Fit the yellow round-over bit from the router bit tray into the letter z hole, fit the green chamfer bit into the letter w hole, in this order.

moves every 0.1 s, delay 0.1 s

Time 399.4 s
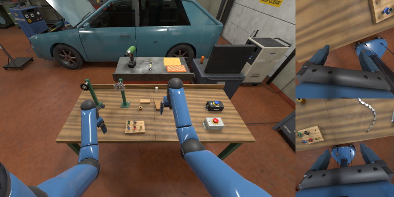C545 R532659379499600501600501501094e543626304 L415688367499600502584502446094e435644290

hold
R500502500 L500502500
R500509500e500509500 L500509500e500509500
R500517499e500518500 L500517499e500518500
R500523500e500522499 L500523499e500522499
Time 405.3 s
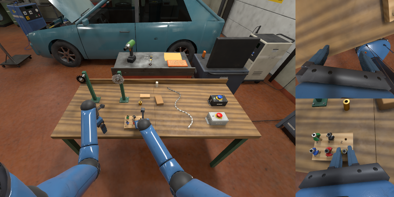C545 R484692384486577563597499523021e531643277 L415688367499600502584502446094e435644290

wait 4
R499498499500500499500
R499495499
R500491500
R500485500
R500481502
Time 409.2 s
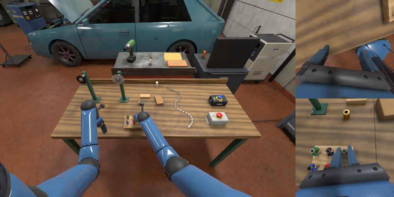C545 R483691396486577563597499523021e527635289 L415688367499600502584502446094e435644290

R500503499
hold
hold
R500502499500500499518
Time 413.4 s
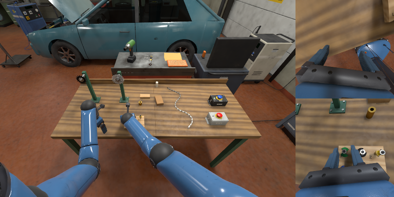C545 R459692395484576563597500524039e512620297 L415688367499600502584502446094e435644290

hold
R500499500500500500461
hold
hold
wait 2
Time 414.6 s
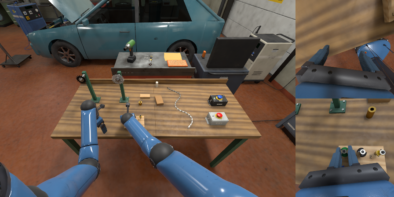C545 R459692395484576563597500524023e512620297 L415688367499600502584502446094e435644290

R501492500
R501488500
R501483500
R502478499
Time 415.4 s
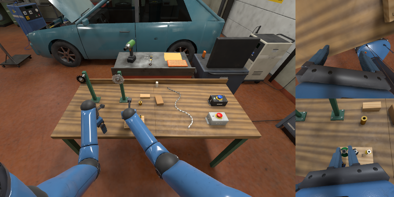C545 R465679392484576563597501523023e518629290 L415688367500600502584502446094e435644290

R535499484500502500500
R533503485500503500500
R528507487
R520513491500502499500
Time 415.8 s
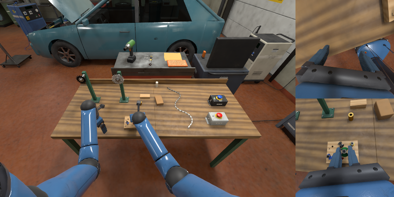C545 R479678386486576563598502520023e527640281 L415688367499600502584502446094e435644290

R511516495
R505515498
R502512499
R501508499
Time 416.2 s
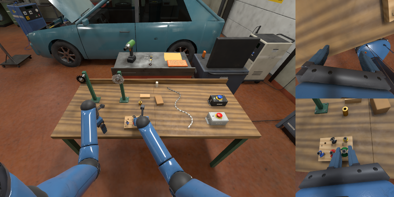C545 R484685384488576563598501518023e531643277 L415688367499600502584502446094e435644290

R500505499
hold
R500500500
hold
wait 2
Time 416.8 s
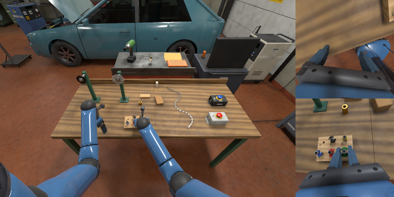C545 R484687384488576563598501518023e531643277 L415688367499600502584502446094e435644290

hold
R499499501
hold
R500500500
R500502500
R500503500
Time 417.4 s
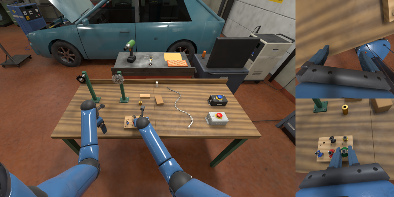C545 R484687384488576563598501518023e531643277 L415688367499600502584502446094e435644290

R500502500
R500502499
R500503499
R500505499
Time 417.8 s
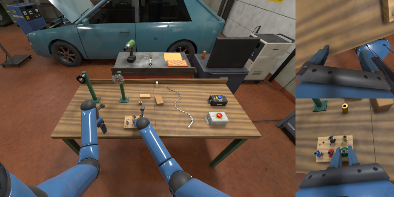C545 R484688384488576563598501518023e531642277 L415688367499600502584502446094e435644290

R500506500
R500504501
R500503500
R500504500
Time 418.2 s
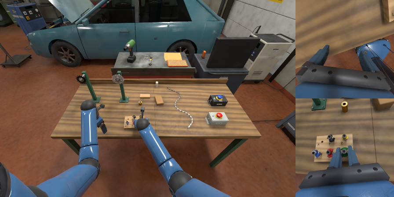C545 R484690384488576563598501518023e531642277 L415688367499600502584502446094e435644290

R500504499
R500503500
R500503500
hold
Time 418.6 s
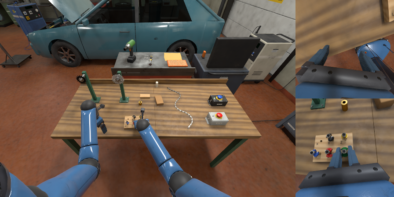C545 R484692384488576564598501518023e531642277 L415688367499600502584502446094e435644290

hold
R500501499500500500515
hold
hold
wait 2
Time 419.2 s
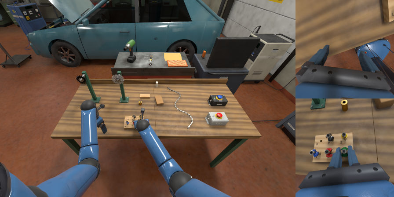C545 R484692384488576564598501518023e531643277 L415688367499600502584502446094e435644290

hold
R500497500
R500492500
R500485500
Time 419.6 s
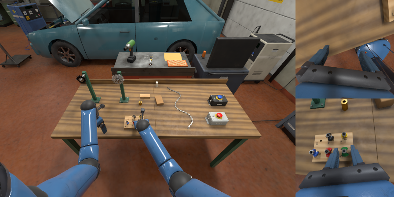C545 R484692384488576564598501518038e531643277 L415688367499600502584502446094e435644290

R500477500
R501470498
R501463494
R502461487
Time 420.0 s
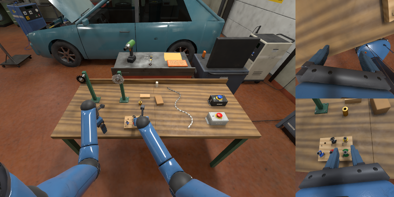C545 R484682383488576564598501518038e531643277 L415688367499600502584502446094e435644290

R504463480
R504468477
R504473478
R504479483500500500500
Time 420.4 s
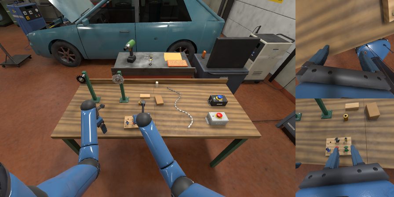C545 R485666376487576564598501518038e532645273 L415688367500600502584502446094e435644290

R503486488
R501491493
hold
hold
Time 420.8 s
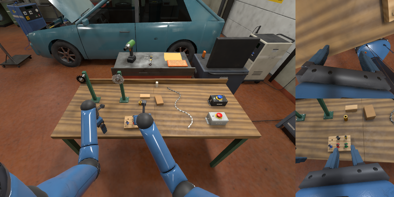C545 R487659370487576564598501518038e533646270 L415688367499600502584502446094e435644290

hold
hold
hold
hold
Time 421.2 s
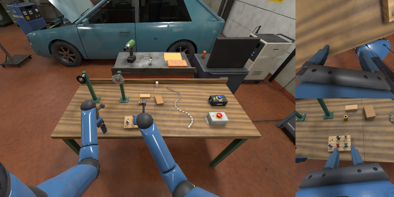C545 R487659370487576564598501518038e533646270 L415688367499600502584502446094e435644290

hold
hold
hold
hold
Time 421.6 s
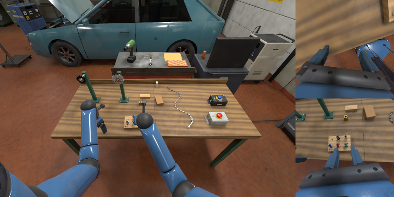C545 R487659370487576564598501518038e533646270 L415688367499600502584502446094e435644290

done
